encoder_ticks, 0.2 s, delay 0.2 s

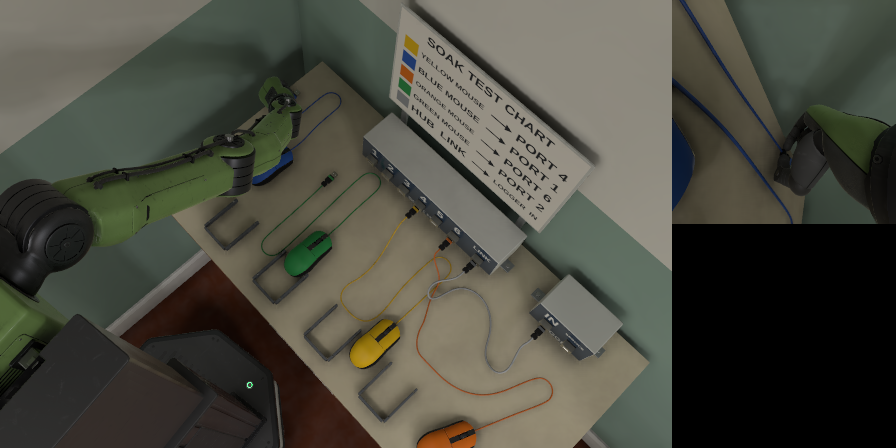R joints -19 51 30 17 24, 180 -749 1, -6 -59 -81, 99 -10 1, 1, tips 18 35 106, 18 59 108, 7 44 66, -10 41 58. Torso joints 826. Base. Camera -423 -172 1376, 22 -27 -94, -79 -61 -1
1829,2631,2392,2242,2320,1,18,35,106,18,59,108,7,44,66,-10,41,58,826,0,0,2048

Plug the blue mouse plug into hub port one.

1794,2647,2435,2220,2350,0,21,56,92,22,38,94,7,45,63,-10,43,56,826,0,0,2048
